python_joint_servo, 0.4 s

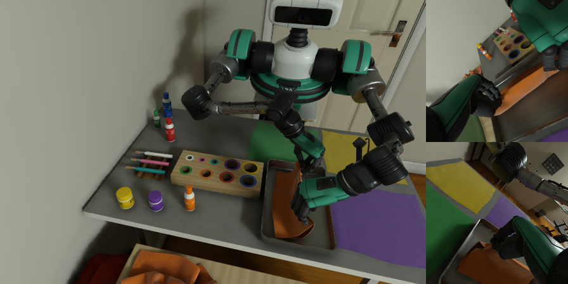R joints 83 18 -63 95 87 -78 -25, 460 95 84, 0 -1 -100, -9 100 -1, 0, tips 15 45 122, 22 52 126, 5 51 127, -12 43 119, -27 49 109. L joints 82 23 -43 61 84 -92 -56, 633 111 84, 0 0 -100, -9 100 0, 0, tips 17 -48 121, 20 -61 125, 4 -56 126, -12 -52 122, -28 -55 109. Torso joints 166. Base. Camera 1106 9 630, -75 -24 -61, -31 95 1
right.servo_j([1.448, 0.314, -1.098, 1.665, 1.516, -1.358, -0.428])
right.gripper.move(0.000)
right.move_thumb(0.015, 0.045, 0.122)
right.move_index(0.022, 0.052, 0.126)
right.move_middle(0.005, 0.051, 0.127)
right.move_ring(-0.012, 0.043, 0.119)
right.move_little(-0.027, 0.049, 0.109)
left.servo_j([1.438, 0.396, -0.747, 1.065, 1.469, -1.599, -0.969])
left.gripper.move(0.000)
left.move_thumb(0.017, -0.048, 0.121)
left.move_index(0.020, -0.061, 0.125)
left.move_middle(0.004, -0.056, 0.126)
left.move_ring(-0.012, -0.052, 0.122)
left.move_little(-0.028, -0.055, 0.109)
torso.move(0.166)
base.move(0.000, 0.000, 0.000)

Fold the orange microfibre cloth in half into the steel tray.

right.servo_j([1.442, 0.297, -1.109, 1.655, 1.500, -1.344, -0.424])
right.move_thumb(0.020, 0.076, 0.103)
right.move_index(0.018, 0.026, 0.113)
right.move_middle(0.005, 0.037, 0.119)
right.move_ring(-0.011, 0.043, 0.119)
right.move_little(-0.028, 0.050, 0.109)
left.servo_j([1.425, 0.409, -0.743, 1.068, 1.470, -1.597, -0.983])
left.move_thumb(0.020, -0.075, 0.104)
left.move_index(0.020, -0.041, 0.117)
left.move_middle(0.005, -0.044, 0.120)
